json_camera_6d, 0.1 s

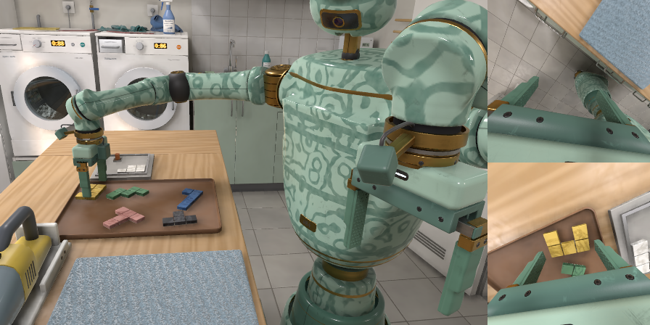R -398 58 1025, -3 93 36, 5 -36 93, 94. L 159 106 398, -3 93 36, -51 -33 79, 110. Base. Camera 469, 3 -93 -36
{"right": {"position": [-0.398, 0.058, 1.025], "rotation": [-0.998, -0.046, 0.032, 0.046, -0.356, 0.933], "gripper": 0.094}, "left": {"position": [0.159, 0.106, 0.398], "rotation": [-0.858, 0.158, -0.489, -0.513, -0.325, 0.795], "gripper": 0.110}, "base": [0.000, 0.000, 0.000]}

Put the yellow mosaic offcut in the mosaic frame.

{"right": {"position": [-0.399, 0.063, 1.027], "rotation": [-0.998, -0.046, 0.032, 0.046, -0.356, 0.933], "gripper": 0.094}, "left": {"position": [0.159, 0.106, 0.398], "rotation": [-0.858, 0.157, -0.489, -0.513, -0.325, 0.795], "gripper": 0.110}, "base": [0.000, 0.000, 0.000]}
